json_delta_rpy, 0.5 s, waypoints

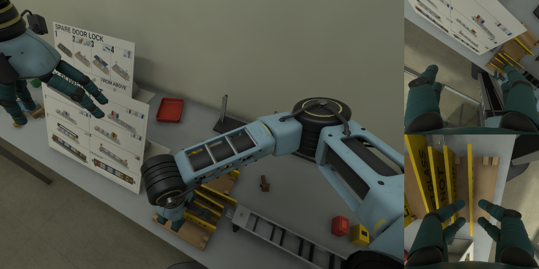R 288 33 70, 6 -4 -100, -84 53 -7, 22, tips 19 -19 131, 19 19 131, -19 19 131, -19 -19 131. L 409 217 352, 0 0 -100, 0 -100 0, 112, tips 19 66 131, 19 -66 131, -19 -66 131, -19 66 131. Base. Head -7 52. Camera 128 -7 598, 61 -7 -79, -12 -99 0

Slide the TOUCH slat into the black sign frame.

{"right": {"position": {"x": 1.0, "y": -1.1, "z": -27.3}, "rotation": {"roll": 0.0, "pitch": -0.1, "yaw": 0.0}, "grip": 0.04, "thumb": {"thumb_x": 0.0, "thumb_y": 9.6, "thumb_z": 0.0}, "index": {"index_x": 0.0, "index_y": -9.2, "index_z": 0.0}, "middle": {"middle_x": 0.0, "middle_y": -9.2, "middle_z": 0.0}, "ring": {"ring_x": 0.0, "ring_y": 7.3, "ring_z": 0.0}}, "left": {"position": {"x": 0.1, "y": 0.0, "z": 0.0}, "rotation": {"roll": 0.0, "pitch": -0.1, "yaw": 0.0}}, "base": {"forward": 0.0, "left": 0.1, "turn_left": 0.0}}
